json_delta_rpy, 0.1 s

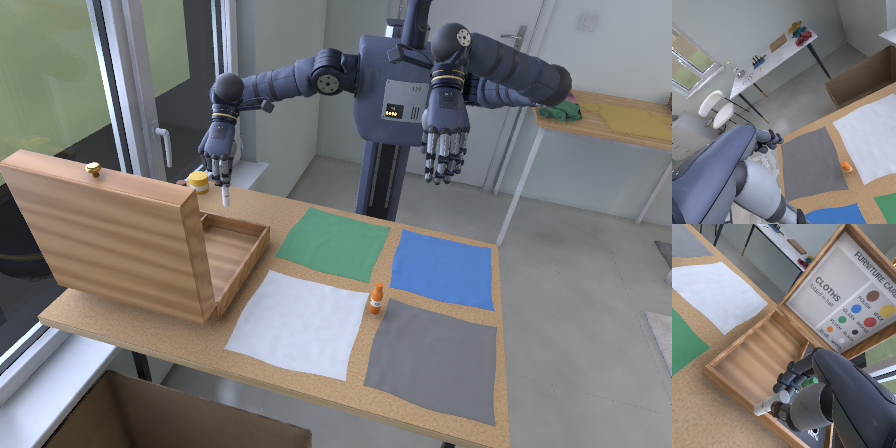R 421 -452 976, 0 1 -100, 100 -9 0, 9, tips 15 35 125, 23 58 125, 6 60 126, -10 42 56, -22 42 51. L 611 -8 1175, 0 0 -100, -100 0 0, 96, tips 15 12 123, 21 -106 124, 4 -106 125, -13 -107 122, -28 -104 102. Base. Camera 1401 -193 1569, -81 2 -58, -4 99 9

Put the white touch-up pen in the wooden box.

{"right": {"position": {"x": 2.9, "y": -15.6, "z": 0.7}, "rotation": {"roll": 0.1, "pitch": 0.1, "yaw": -1.5}, "grip": 0.00, "middle": {"middle_x": 0.2, "middle_y": -1.4, "middle_z": -1.0}}}
